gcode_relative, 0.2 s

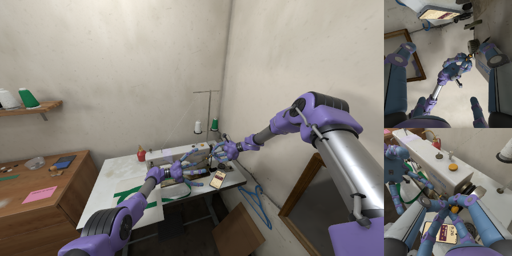R 734 -376 955, 53 59 -61, 24 -79 -56, 8, tips 0 -10 174, 19 -5 178, -6 17 177, -9 1 173. L 666 -234 942, -4 -100 1, 83 -4 -56, 195, tips 0 109 179, 110 0 179, 0 -110 179, -110 0 179. Camera 107 -25 1556, 84 -25 -48, -28 -96 0

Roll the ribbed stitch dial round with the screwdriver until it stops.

T1 G91 G1 X0.6 Y-5.2 Z0.7 A-0.1 B0.2 C0.0 S0.0
T2 G91 G1 X-1.0 Y-7.4 Z2.8 A1.8 B0.6 C-1.1 S195.4
